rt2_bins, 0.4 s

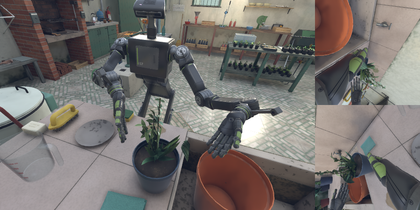R 618 184 168, 6 99 -12, 77 -12 -62, 28, tips 55 104 74, 27 141 101, 5 154 102, -17 145 97, -40 123 86. L 602 468 213, 54 -71 46, -67 -3 74, 30, tips 56 -104 74, 27 -143 97, 5 -153 102, -17 -145 97, -40 -123 85. Camera 1006 385 526, -78 -25 -57, -33 94 4

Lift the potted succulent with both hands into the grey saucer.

0 145 140 105 127 135 127 179 128 128 128 128 128 128 128 128 128 128 128 128 128 128 128 169 108 89 120 129 121 177 128 128 128 128 128 128 128 128 128 128 128 128 128 128 128
